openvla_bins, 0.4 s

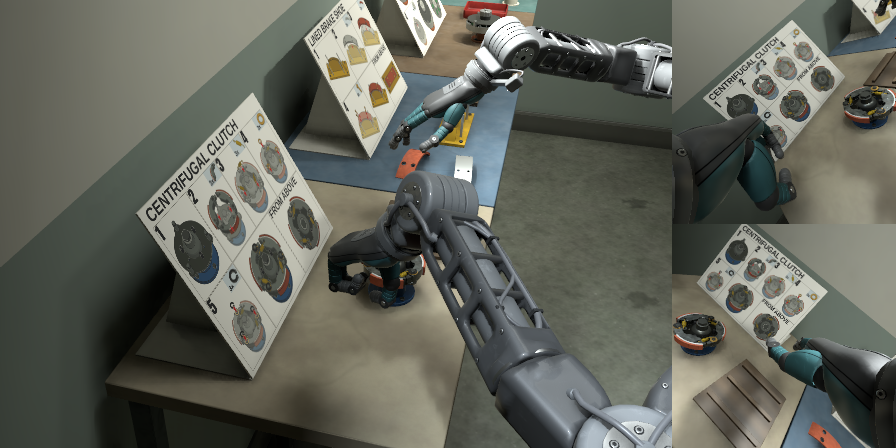R 191 -135 1377, -1 84 54, -100 -3 3, 35, tips 70 84 87, 22 135 105, 4 132 119, -16 109 120. L 37 102 1020, -1 84 54, 80 33 -51, 7, tips 17 -31 107, 18 -63 108, 6 -43 74, -10 -40 66. Base. Camera 802, 1 -84 -55

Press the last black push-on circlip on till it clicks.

128 128 128 128 128 128 18 126 117 135 121 96 149 128 88 147 129 113 137 128 128 128 128 128 128 20 128 128 128 128 128 128 128 128 128 128 128 128 128 128 128
